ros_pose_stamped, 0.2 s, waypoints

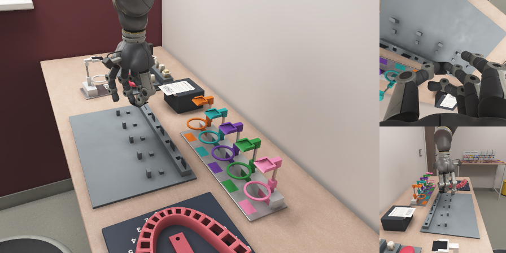R 484 275 1010, -4 1 -100, -83 55 4, 8, tips 0 -19 173, 30 50 178, 0 13 178, -30 -21 141. Base. Camera 722 -516 1463, -8 83 -56, 99 12 4
pose: {position: {x: 0.4841, y: 0.2748, z: 1.0097}, orientation: {x: 0.472, y: -0.881, z: -0.014, w: 0.015}}
gripper: {position: 0.0082}
thumb: {thumb_x: 0.0000, thumb_y: -0.0188, thumb_z: 0.1731}
index: {index_x: 0.0303, index_y: 0.0503, index_z: 0.1781}
middle: {middle_x: 0.0000, middle_y: 0.0126, middle_z: 0.1784}
ring: {ring_x: -0.0303, ring_y: -0.0210, ring_z: 0.1412}
base: {forward: 0.0000, left: 0.0000, turn_left: 0.000}

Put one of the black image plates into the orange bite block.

pose: {position: {x: 0.5190, y: 0.2735, z: 1.0135}, orientation: {x: 0.405, y: -0.914, z: -0.015, w: 0.014}}
gripper: {position: 0.0000}
thumb: {thumb_x: 0.0000, thumb_y: -0.0094, thumb_z: 0.1694}
index: {index_x: 0.0303, index_y: 0.0507, index_z: 0.1781}
middle: {middle_x: 0.0000, middle_y: -0.0002, middle_z: 0.1728}
ring: {ring_x: -0.0303, ring_y: -0.0208, ring_z: 0.1412}
base: {forward: 0.0000, left: 0.0000, turn_left: 0.001}
